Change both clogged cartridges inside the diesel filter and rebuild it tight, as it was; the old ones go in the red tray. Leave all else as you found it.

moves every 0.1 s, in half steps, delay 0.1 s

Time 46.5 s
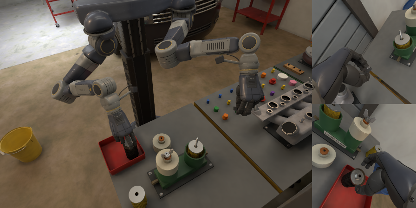C545 R461657364499600500545501411057t515510624i524583625m506583625r490540566l479539559e384635420 L570628370500600500503500600012t514468624i523442625m506440625r490457556l478458550e507596424

Rt500504500i500495500m500495500
R501502503t500504500i500495500m500495500
Rt500504500i500495500m500495500
Rt500504500i500495500m501495500 Lt499491497i499505498
Rt500504500i500495500m501495500
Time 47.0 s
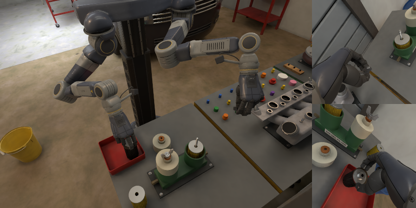C545 R461660364499600500545501411044t515516624i524575625m506575625r490540566l479539559e384637421 L570628370500600500503500600012t514468624i523442625m506440625r490457556l478458550e507596424

Rt500504500i500495500m500495500
Rt500504500i500495500m500495500 Lt501490498i499504499
Rt500504500i500494500m500495500
Rt499504500i500494500m500495500
Rt499504500i500494500m500495500
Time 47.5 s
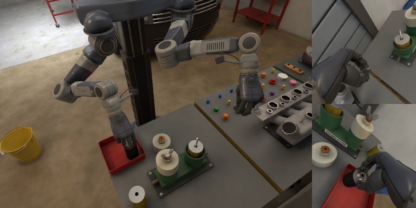C545 R461660364499600500545501411030t516522624i524567626m506567625r490540566l479539559e384637421 L570628370500600500503500600012t513468624i523443625m506440625r490457556l478458550e507596424

Rt500505500i500494500m500495500
Rt500505500i500494500m500495500 Lt502489497
Rt500505500i500494500m500495500
R501496503t500505500i499494500m500495500
R501482503t500503499i499498499m500499499
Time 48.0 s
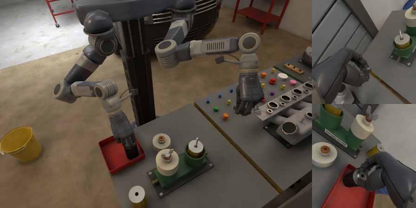C545 R461660364499600500545501411017t515528625i524559626m506560626r490540566l479539559e384637421 L570628370500600500503500600012t513468624i523442625m506440625r490457556l478458550e507596424

R506466502t501509497i499496498m500497498r500500498l500501499
R522448498498498499500t502515495i499494497m499495497r500500497l501500497
R543438495498496499500t502516495i498493497m499494497e521464422
R566446489500494500500t501515496i498492497m499493497r500500497l501501497e539460408
R585462483500492500500i498491497r500500497l501500497e559466407
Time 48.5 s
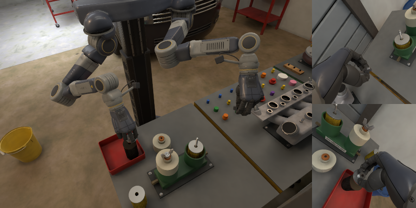C545 R465649363500600500547500412014t515530624i524558626m506559625r490540564l479539557e386632411 L570628370500600500503500600012t513468624i523442625m506440625r490457556l478458550e507596424

R594472482500490500500l500500498e568468415
R596474483501490498500r500500497l500500498e569468425 Lt503489497
R594474484499490497500
R594474484498490499500
R594474484498490499500i498492497r499501497l500501498
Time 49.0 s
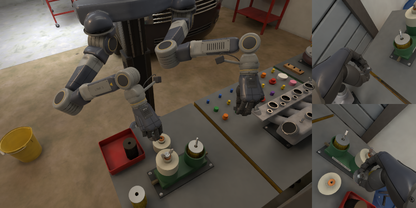C545 R490641357500600500554500416014t514530624i524557626m506559625r491540560l479539554e404622389 L570628370500600500503500600012t514468624i523442625m506441625r490457556l478458550e506596424

R594476482498490499500
R594476482498490499500e577464465
R594474484499490497500e579462472
R587476486499492497500r500502499l500501499e576468479
R575482488500492500500
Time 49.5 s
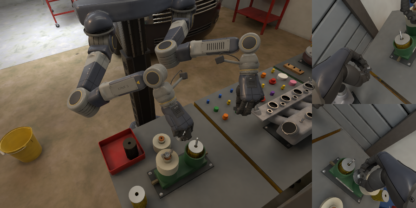C545 R516635351500600500562500422014t514530624i524557626m506559625r490541557l479540552e426613377 L570628370500600500503500600012t515468624i523442625m506441625r490457556l478458550e506596424

R552496492
R527510495498498499500
R509510499
hold
R499500504
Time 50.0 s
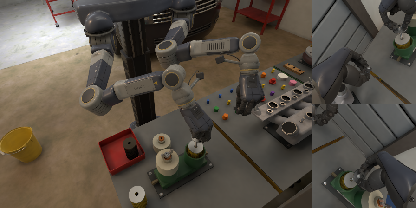C545 R529635349500600500565500424014t514530624i524557626m506559625r490543556l478541551e437610376 L570628370500600500503500600012t515468624i523442625m506441625r490457556l478458550e506596424

hold
hold
hold
R500504504
R500512504 Lt500489497
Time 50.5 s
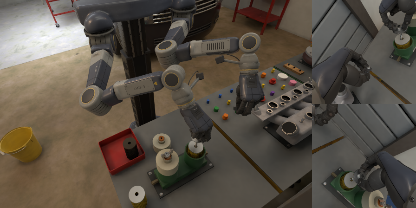C545 R529635349500600500565500424014t514530624i524557626m506559625r490543556l478541551e437610376 L570628370500600500503500600012t515468624i523442625m506441625r490457556l478458550e506596424

R500514504
R499516504
R499528502
R501542503
R499546502e493522508
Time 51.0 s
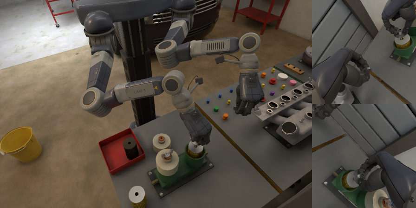C545 R529641349500600500565500424014t514530624i524557625m506559625r490543556l478541551e436613377 L570628370500600500503500600012t514468624i523442625m506441625r490457556l478458550e506596424

R499544504e491518507
R499532504
R501518503
R501506503
hold
